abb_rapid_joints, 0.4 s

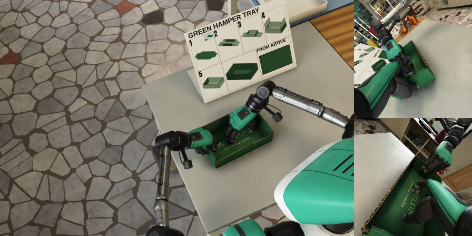R joints 70 19 -62 64 90 -72 -64, 565 -13 17, 1 0 -100, -9 100 0, 67, tips 15 5 125, 24 85 125, 6 90 125, -9 41 64, -22 40 58. L joints 52 38 -40 83 92 -73 -63, 542 131 40, 3 -16 -99, -9 98 -16, 5, tips 16 -38 124, 23 -58 125, 9 -58 124, -10 -43 56, -22 -41 51. Torso joints 202. Base. Camera -137 341 1327, 55 -10 -83, -35 -93 -12
T_ROB_R: MoveAbsJ [69.6,19.4,-62.2,63.6,89.6,-72.1,-63.6], vmax, fine, tool0;
T_ROB_R: g_MoveTo 67.2;
T_ROB_R: Set_thumb [15.3,5.3,124.6];
T_ROB_R: Set_index [23.8,84.8,125.0];
T_ROB_R: Set_middle [6.3,90.1,124.5];
T_ROB_R: Set_ring [-9.5,40.6,64.2];
T_ROB_R: Set_little [-21.6,39.7,57.9];
T_ROB_L: MoveAbsJ [51.6,38.0,-40.1,82.8,91.9,-73.5,-62.5], vmax, fine, tool0;
T_ROB_L: g_MoveTo 4.5;
T_ROB_L: Set_thumb [16.4,-38.2,123.8];
T_ROB_L: Set_index [23.4,-57.6,125.1];
T_ROB_L: Set_middle [9.4,-57.9,124.3];
T_ROB_L: Set_ring [-9.8,-42.7,55.8];
T_ROB_L: Set_little [-21.8,-41.5,50.7];
Set_torso [201.5];
Set_base [0.0,0.0,0.0];

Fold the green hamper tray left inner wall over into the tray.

T_ROB_R: MoveAbsJ [69.3,19.4,-62.6,63.5,88.9,-71.9,-63.4], vmax, fine, tool0;
T_ROB_R: g_MoveTo 70.5;
T_ROB_R: Set_thumb [15.4,4.1,124.7];
T_ROB_R: Set_index [23.5,89.5,125.3];
T_ROB_R: Set_middle [6.3,89.8,124.8];
T_ROB_R: Set_ring [-9.5,40.6,64.3];
T_ROB_R: Set_little [-21.5,39.7,57.9];
T_ROB_L: MoveAbsJ [52.0,37.0,-41.4,81.4,90.6,-73.6,-62.9], vmax, fine, tool0;
T_ROB_L: g_MoveTo 8.8;
T_ROB_L: Set_thumb [16.5,-37.3,123.2];
T_ROB_L: Set_index [23.0,-61.0,125.1];
T_ROB_L: Set_middle [10.6,-61.4,124.4];
T_ROB_L: Set_ring [-9.9,-42.3,56.4];
T_ROB_L: Set_little [-21.4,-41.5,50.6];
Set_base [0.0,-0.1,0.0];
